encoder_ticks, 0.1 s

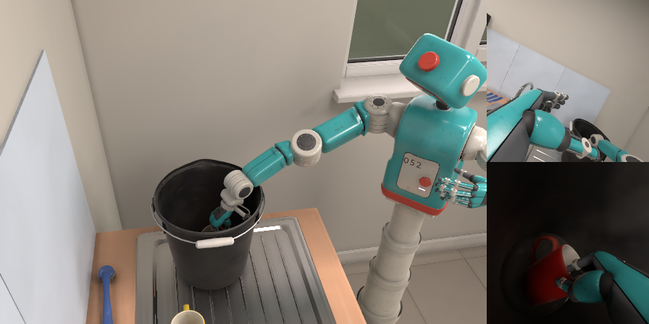R joints 74 38 -103 17 103 -48 15, 415 -383 1016, -20 13 -97, 79 -56 -24, 0, tips 11 28 81, 14 36 83, 3 34 83, -8 38 79, -18 45 71. L joints 52 48 -9 113 109 -52 61, 324 92 1393, -18 -98 -4, -96 19 -19, 63, tips 10 8 81, 14 -69 82, 3 -70 83, -8 -70 80, -19 -69 68. Torso joints 538. Camera 1089 144 1938, -65 -45 -62, -58 82 1
2895,2483,871,2236,3221,1506,2219,0,11,28,81,14,36,83,3,34,83,-8,38,79,-18,45,71,2637,2589,1941,3333,3284,1457,2745,63,10,8,81,14,-69,82,3,-70,83,-8,-70,80,-19,-69,68,538

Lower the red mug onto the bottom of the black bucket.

2895,2477,876,2224,3220,1503,2211,0,11,56,62,12,14,69,3,23,76,-8,34,77,-18,44,71,2639,2588,1940,3330,3284,1457,2743,63,10,8,81,14,-69,82,3,-70,83,-8,-70,80,-19,-69,68,538
